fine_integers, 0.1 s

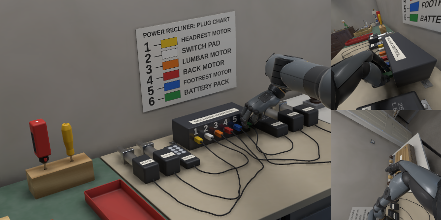R 484 -20 384, 55 83 7, 79 -49 -37, 96, tips 17 -13 122, 29 106 123, 6 107 125, -18 107 121. L 623 508 50, 19 34 -92, 77 -64 -8, 9, tips 14 -36 123, 25 -61 125, 6 -63 124, -14 -43 56. Camera -1032 383 754, 90 23 -36, 22 -97 -7
48408,-1976,38416,-16008,-4977,-14010,9600,1683,-1268,12194,2906,10596,12350,560,10700,12461,-1797,10679,12108,62289,50824,5031,-26032,-11955,-4647,919,1368,-3616,12281,2475,-6095,12496,560,-6274,12429,-1356,-4273,5605

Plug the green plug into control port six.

48640,-1897,38331,-16037,-4963,-14004,9600,1682,-1267,12195,2905,10593,12351,560,10697,12462,-1797,10676,12109,62168,50649,4895,-26498,-11444,-4400,0,2238,-7538,10123,2275,-3788,11493,560,-4228,11412,-1338,-4213,5653
